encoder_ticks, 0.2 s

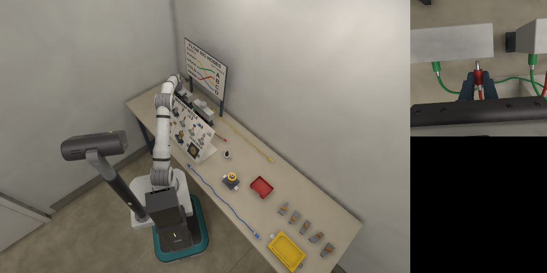R joints 17 48 68 -9 57 -130, 721 -233 992, 8 -16 -98, -89 -46 0, 14. Torso joints 527. Base. Camera -489 -99 2195, 55 -15 -82, -25 -97 1
2242,2592,2820,1946,2700,568,14,527,0,0,2048

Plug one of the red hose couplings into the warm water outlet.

2236,2597,2849,1923,2654,591,0,527,0,0,2048
